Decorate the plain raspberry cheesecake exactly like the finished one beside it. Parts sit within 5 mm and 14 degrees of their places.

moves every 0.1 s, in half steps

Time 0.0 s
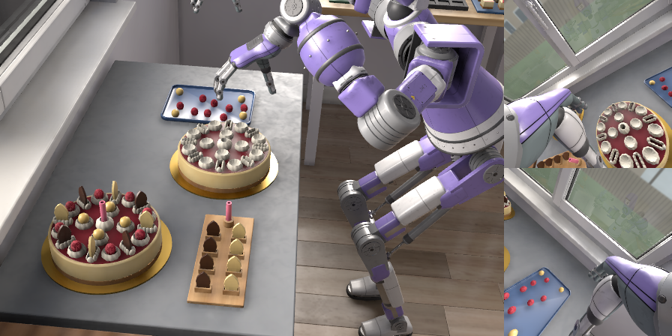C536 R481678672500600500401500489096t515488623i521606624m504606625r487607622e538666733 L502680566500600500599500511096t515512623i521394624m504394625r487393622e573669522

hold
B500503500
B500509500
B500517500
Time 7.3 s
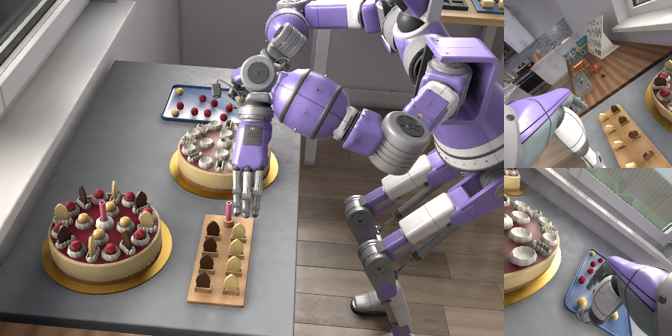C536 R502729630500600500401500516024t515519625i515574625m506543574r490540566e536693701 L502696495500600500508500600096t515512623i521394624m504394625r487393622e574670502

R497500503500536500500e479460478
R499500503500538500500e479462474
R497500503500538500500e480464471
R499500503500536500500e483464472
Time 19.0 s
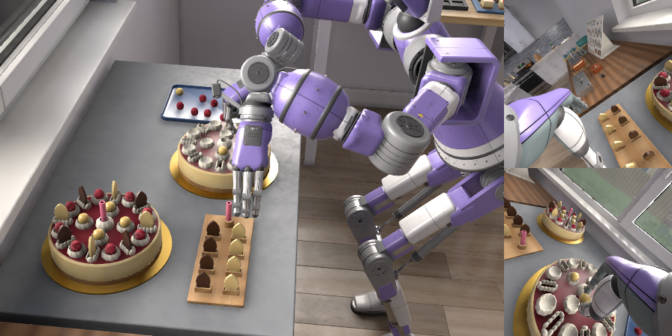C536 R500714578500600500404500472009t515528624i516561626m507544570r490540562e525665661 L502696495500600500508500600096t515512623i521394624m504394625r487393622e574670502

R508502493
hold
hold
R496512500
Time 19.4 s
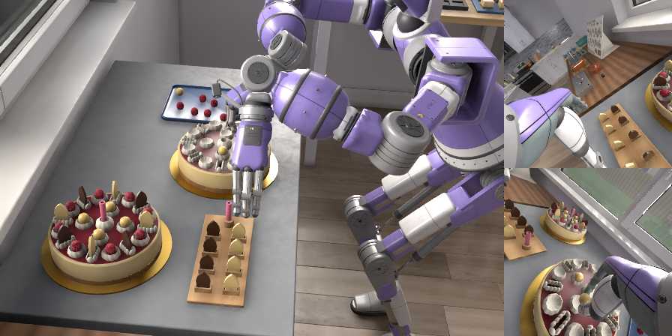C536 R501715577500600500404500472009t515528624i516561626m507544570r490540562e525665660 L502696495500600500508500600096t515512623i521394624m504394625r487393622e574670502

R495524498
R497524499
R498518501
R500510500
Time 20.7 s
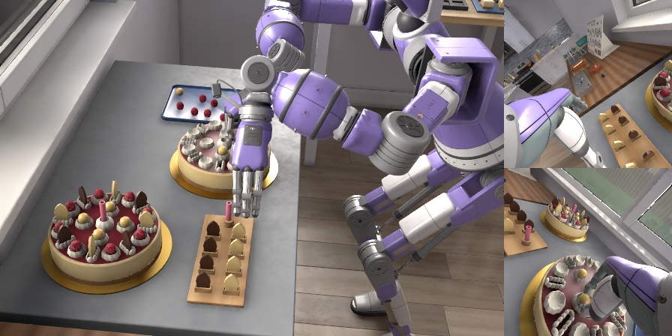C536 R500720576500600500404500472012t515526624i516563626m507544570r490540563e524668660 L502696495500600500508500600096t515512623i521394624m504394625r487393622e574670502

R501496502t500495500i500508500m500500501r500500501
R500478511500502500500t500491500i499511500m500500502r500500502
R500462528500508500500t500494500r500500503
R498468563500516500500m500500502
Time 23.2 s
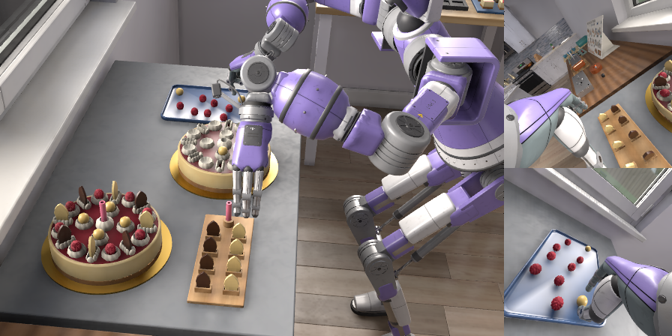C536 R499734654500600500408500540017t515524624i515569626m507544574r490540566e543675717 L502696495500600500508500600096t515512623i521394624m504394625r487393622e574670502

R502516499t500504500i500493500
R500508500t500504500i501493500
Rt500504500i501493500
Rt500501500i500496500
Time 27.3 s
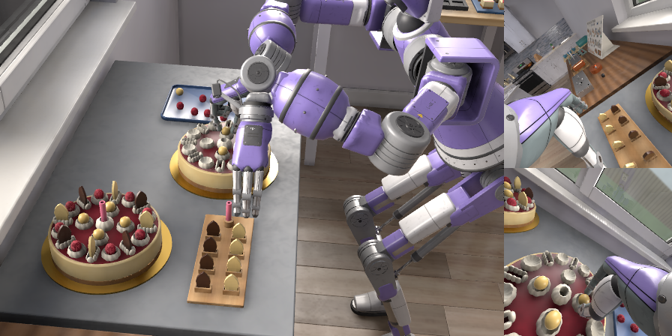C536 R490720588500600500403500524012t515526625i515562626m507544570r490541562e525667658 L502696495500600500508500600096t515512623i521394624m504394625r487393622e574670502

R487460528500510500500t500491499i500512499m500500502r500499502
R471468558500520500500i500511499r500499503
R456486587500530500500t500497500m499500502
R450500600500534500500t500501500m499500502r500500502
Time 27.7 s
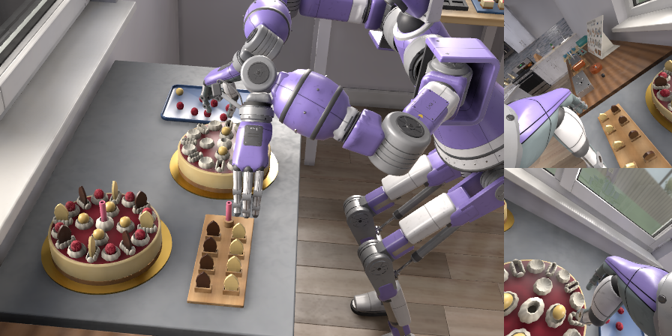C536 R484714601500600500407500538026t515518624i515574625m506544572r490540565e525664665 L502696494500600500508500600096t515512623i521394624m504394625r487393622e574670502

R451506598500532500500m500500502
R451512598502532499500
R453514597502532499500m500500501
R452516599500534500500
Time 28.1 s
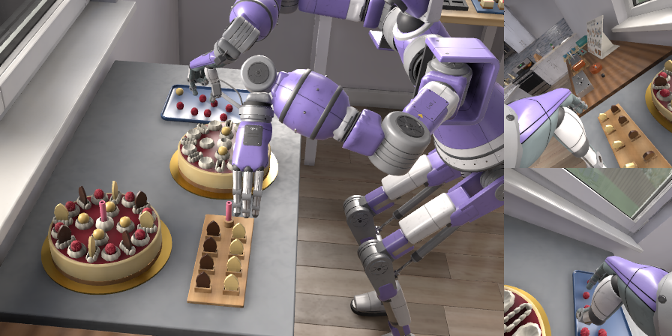C536 R473716623500600500420500559025t515519624i515575625m506544574r490540566e525666677 L502696495500600500508500600096t515512623i521394624m504394625r487393622e574670502

R451520598500534500500
R453522597501532502500
R454524594501532502500
R453528595500532500500
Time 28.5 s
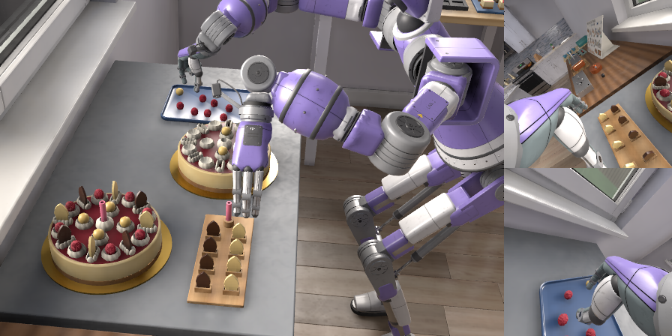C536 R463721644500600499437500578025t515519624i515575625m506544574r490540566e526669684 L502696495500600500508500600096t515512623i521394624m504394625r487393622e574670502

R454534592502532499500
R464538574503526501500
R475538552501520502500
R488524526
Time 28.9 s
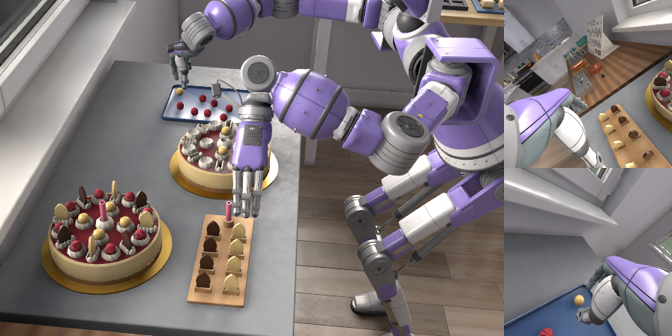C536 R455729661500600500455500589025t515519624i515575625m506544574r490540566e526673684 L502696495500600500508500600096t515512623i521394624m504394625r487393622e574670502

hold
R500500500
hold
R500502500t500503500i500498500
R499512498t500505500i500496500
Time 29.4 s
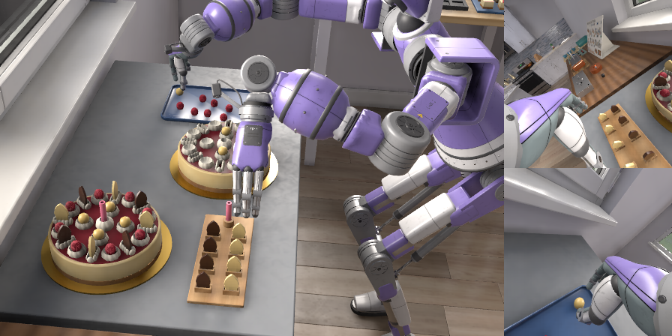C536 R454730662500600500455500589024t515520624i515574625m506544574r490540566e526674684 L502696495500600500508500600096t515512623i521394624m504394625r487393622e574670502

R499524498i500496500
R501528497t500504500i500496500
R499524498t500504500i500496500
R500516500t500504500i500496500
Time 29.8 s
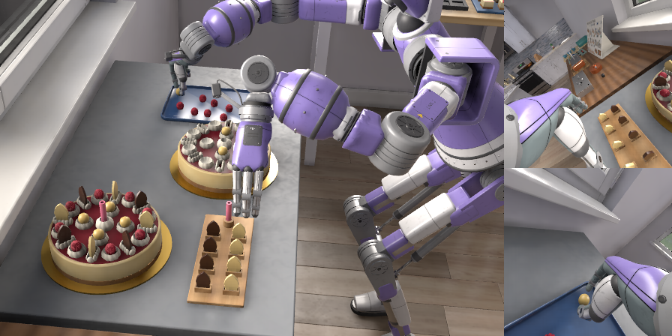C536 R454735661500600500455500589016t515525624i515570625m506544574r490540566e526677683 L502696495500600500508500600096t515512623i521394624m504394625r487393622e574670502

R500508500t500504500i500496500
Rt500504500i500496500
Rt500504500i500496500
Rt500504500i500495500
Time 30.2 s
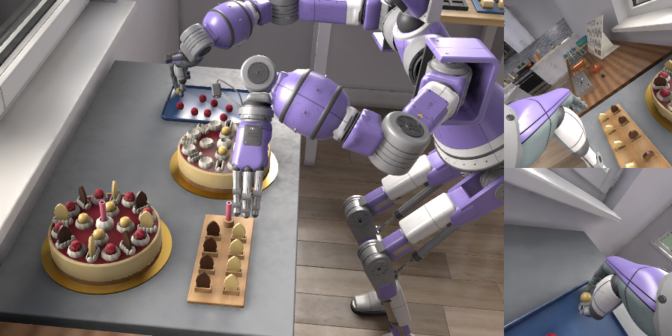C536 R454736661500600500455500589009t516530624i516565625m506544574r490540566e526677683 L502696495500600500508500600096t515512623i521394624m504394625r487393622e574670502

R502496499t500502500i500498500
R502474495500498500500t500503499i500497499m500500499r500500499
R504450483500496500500m500500497r500500498
R515442454500488500500t500505499i501495499r500500497
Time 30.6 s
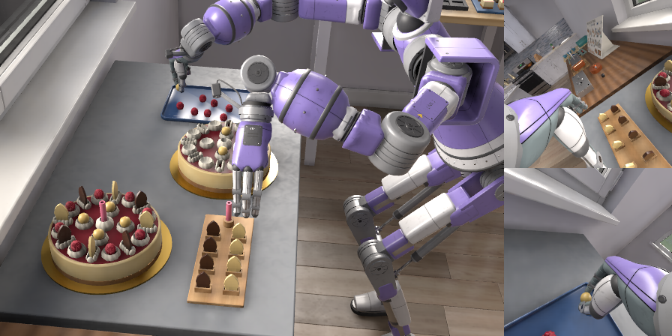C536 R455730660500600500454500589008t516531624i515564625m506544573r490540565e526674684 L502696495500600500508500600096t515512623i521394624m504394625r487393622e574670502

R523446425500480500500m500500497
R525454409500478500500i500496499r500501498
R528466406499478498500m500500498
R530472403499476498500
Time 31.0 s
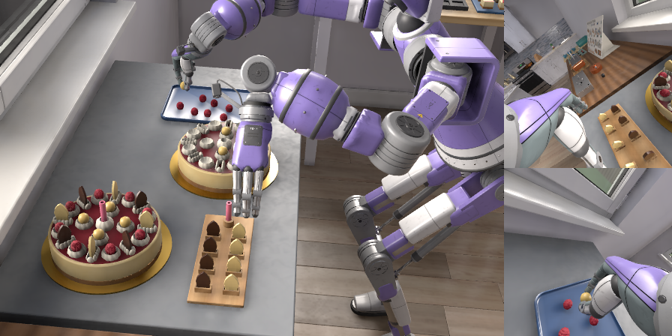C536 R460720641500600500440500580007t515531625i515563625m506544570r490541562e525669678 L502696495500600500508500600096t515512623i521394624m504394625r487393622e574670502

R530478405500478500500
R530480403500478500500
R529482401500476500500
R529484401500476500500
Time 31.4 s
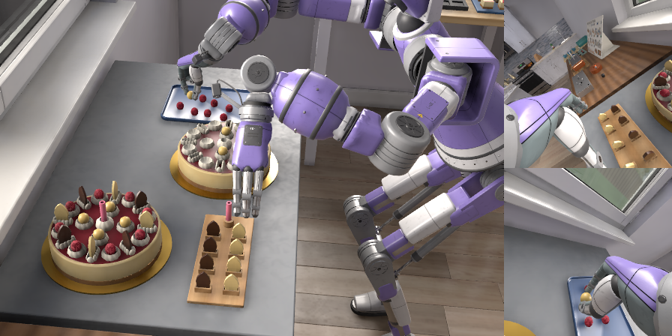C536 R467716620500600500427500568007t515531625i515563625m506544569r490541562e524666668 L502696495500600500508500600096t515512623i521394624m504394625r487393622e574670502

R530488399499476498500
R529490401499478498500
R530492399498476501500
R531494401498476501500
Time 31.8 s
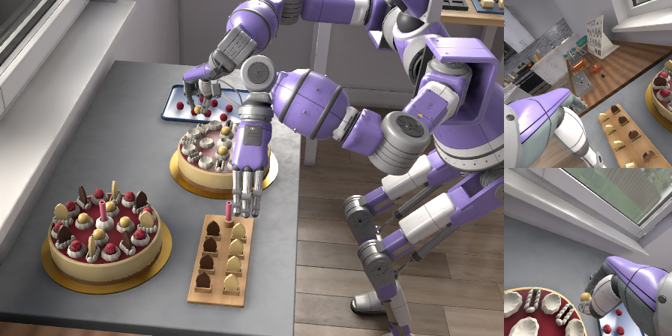C536 R474713597500600500416500554007t515531625i515563625m506544569r490541562e525665653 L502696495500600500508500600096t515512623i521394624m504394625r487393622e574670502

R530498405500478500500
R525504418500482500500
R519510437498486501500
R509508469498492501500
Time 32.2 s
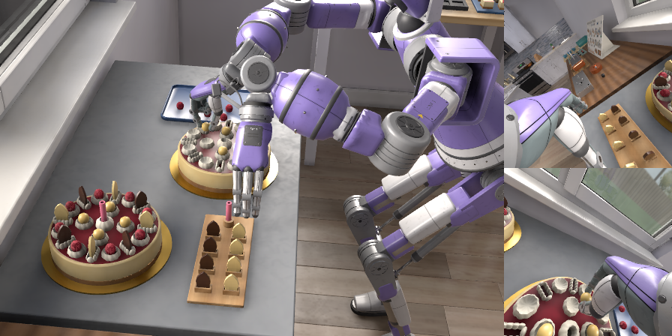C536 R479714579500600500409500541007t515531625i515563625m506544569r490541562e529665640 L502696494500600500508500600096t515512623i521394624m504394625r487393622e574670502

R503504490
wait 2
R500500500
hold
R500506500
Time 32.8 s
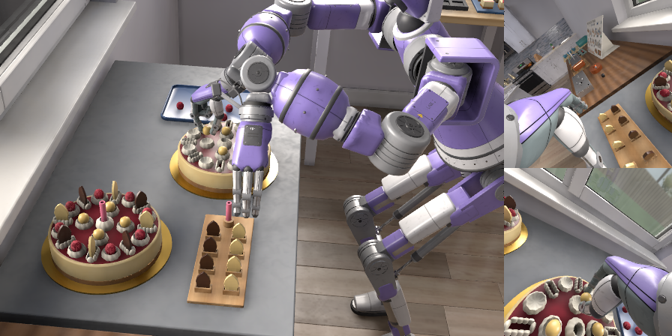C536 R480715578500600499408500540007t515531625i515563625m506544569r490541562e529666640 L502696495500600500508500600096t515512623i521394624m504394625r487393622e574670502

R501518497
R501524497
R499522498
R500514500
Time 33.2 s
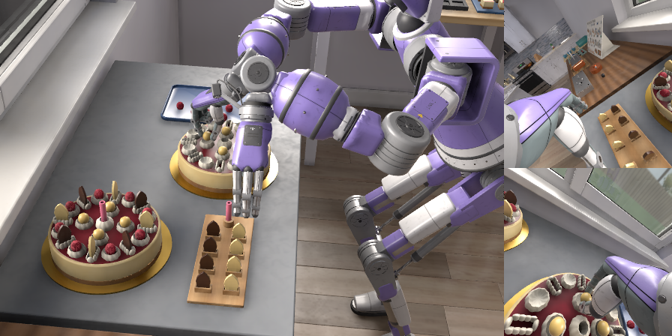C536 R480719578500600500408501540007t515531625i515563625m506544569r490541562e529668639 L502696495500600500508500600096t515512623i521394624m504394625r487393622e574670502

R500506500
hold
hold
Rt500503499i501497499
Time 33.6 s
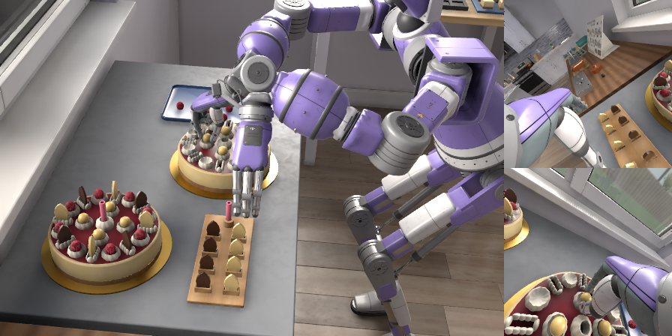C536 R480720578500600499408500540007t515531625i515563625m506544569r490541562e529668639 L502696495500600500508500600096t515512623i521394624m504394625r487393622e574670502

R500502500t500501500i500499500
Rt500499500i500501500
Rt500499500i500501500
Rt500498500i500502500
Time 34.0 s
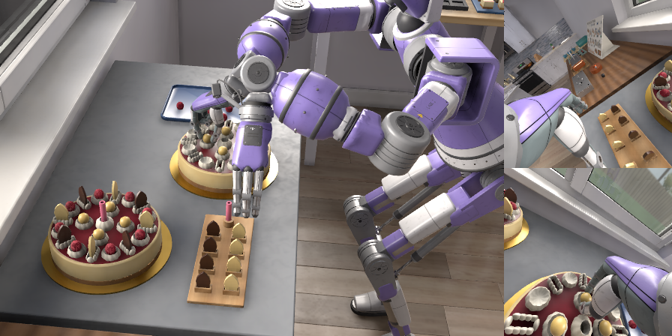C536 R480720578500600499408500540010t515530625i515565625m506544569r490541562e529668639 L502696495500600500508500600096t515512623i521394624m504394625r487393622e574670502

R501496502t500497500i499503500
R501474508500498500500t500494500i499506500m500500501r500500501
R501456521t500491500i500508500m500500502r500499502
R508466555500494500500m500499503r500499503
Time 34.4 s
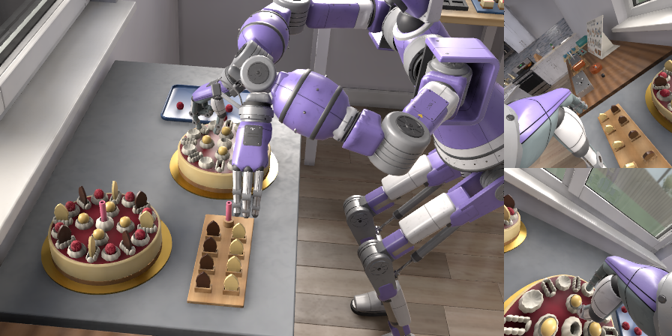C536 R480714581500600499408500539021t515522625i515572626m506544571r490541563e528665642 L502696494500600500508500600096t515512623i521394624m504394625r487393622e574670502

R514488589502490499500m500500502r500499503
R516506603500490500500m500500503
R516520603500492500500
R517530602501490497500
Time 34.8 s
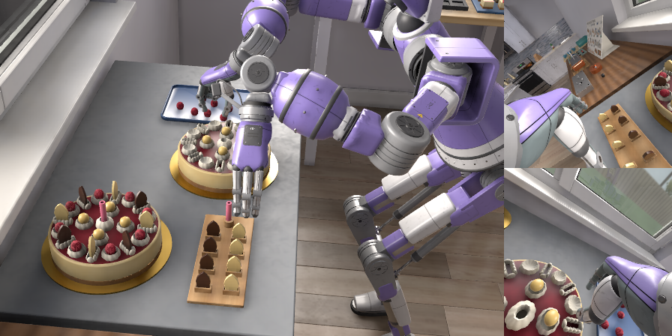C536 R484716603499600500405499532024t515520625i515574626m506543574r490540566e525664667 L502696495500600500508500600096t515512623i521394624m504394625r487393622e574670502

R516534599501490497500
R515538595500492500500
R514542593502492499500
R512544572501492497500
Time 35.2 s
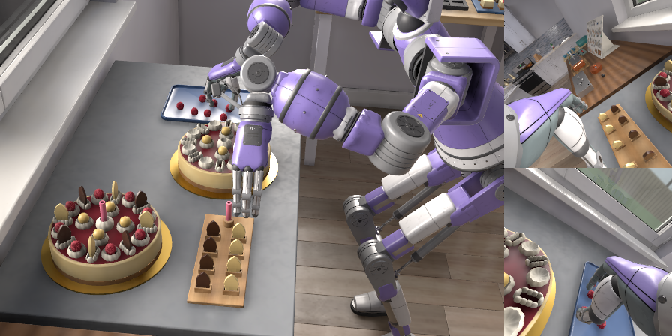C536 R487724624500600500403500525024t515520625i515574626m506543574r490540566e528668689 L502696495500600500508500600096t515512623i521394624m504394625r487393622e574670502

R508544550499494498500
R504528526
hold
hold
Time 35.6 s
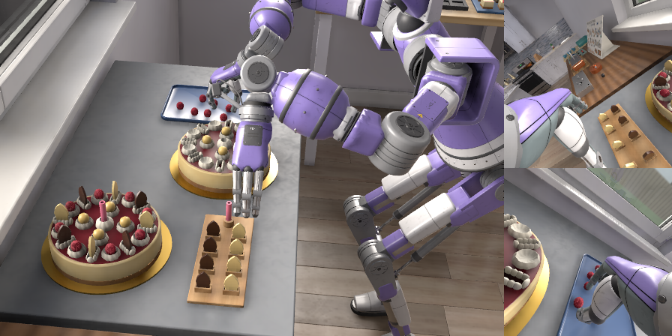C536 R488729629500600499403500523024t515520625i515574626m506543574r490540566e531671696 L502696495500600500508500600096t515512623i521394624m504394625r487393622e574670502

hold
R499512498t500504500i500497500
R499524496t500506500i500495500
R499526498t500506500i500495500
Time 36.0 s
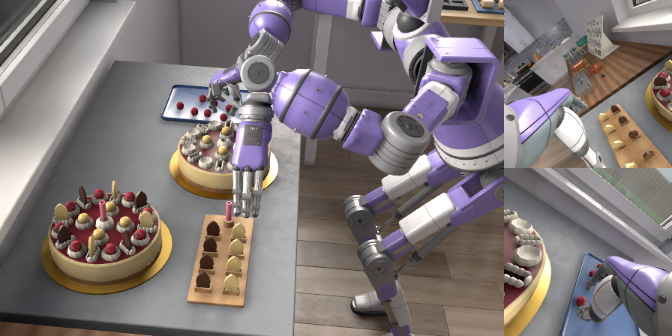C536 R488733628500600500403500523018t515524625i515571626m506543574r490540566e530672696 L502696495500600500508500600096t515512623i521394624m504394625r487393622e574670502

R500524500t500506500i500495500
R500516500t500505500i500495500
R501508497t500505500i500494500
Rt500505500i500494500
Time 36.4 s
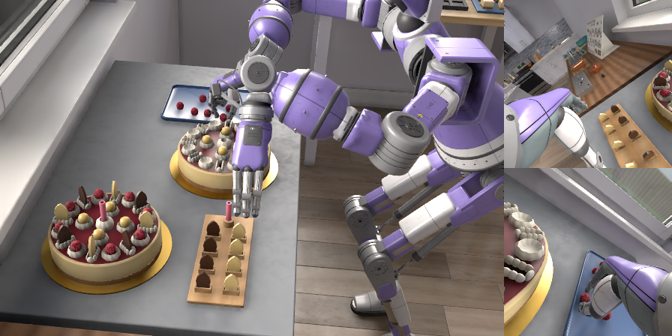C536 R488736628500600500403500523009t515530625i516564626m506543574r490540566e530674695 L502696495500600500508500600096t515512623i521394624m504394625r487393622e574670502

Rt500505500i500494500
Rt500502499i500497499
R500496500t500504498i500496498m500500498r500501499
R498472494m500500497r500501498
